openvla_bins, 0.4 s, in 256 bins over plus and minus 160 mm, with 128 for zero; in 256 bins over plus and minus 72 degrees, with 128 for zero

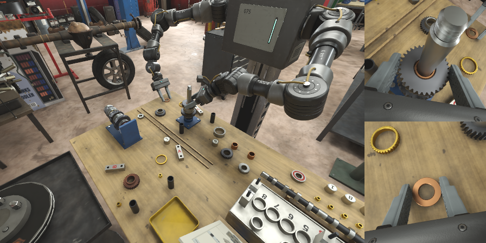R -101 -148 1071, 39 91 11, -80 40 -45, 41. L 37 -97 847, -72 33 61, 31 -63 71, 69. Base. Camera 618, 0 -75 -67

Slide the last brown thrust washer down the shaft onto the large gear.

128 117 118 128 128 128 69 127 128 128 128 128 128 191 128 128 128
